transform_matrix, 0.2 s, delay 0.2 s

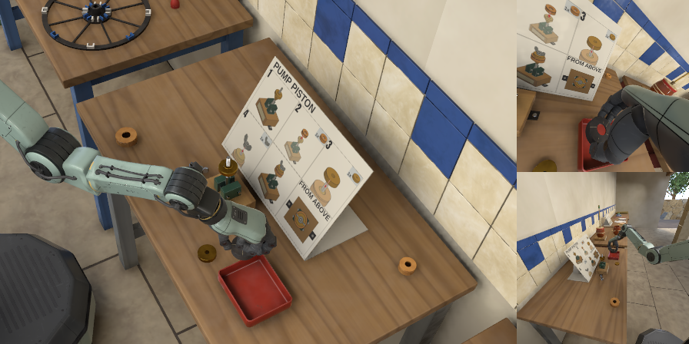R 531 -606 118, 0 0 -100, 83 -56 0, 50, tips 19 21 148, 31 91 150, 8 90 150, -13 51 67. Base. Camera 34 -1309 1469, 37 50 -78, 84 -54 5
matrix: 0.558 0.830 0.000 0.531 0.830 -0.558 0.005 -0.606 0.004 -0.003 -1.000 0.118; gripper: 0.050; thumb: 0.019 0.021 0.148; index: 0.031 0.091 0.150; middle: 0.008 0.090 0.150; ring: -0.013 0.051 0.067
base: 0.000 0.000 0.000

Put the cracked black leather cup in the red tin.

matrix: 0.769 0.639 -0.006 0.512 0.639 -0.769 -0.001 -0.653 -0.005 -0.003 -1.000 0.079; gripper: 0.036; thumb: 0.020 0.034 0.147; index: 0.030 0.084 0.149; middle: 0.008 0.084 0.148
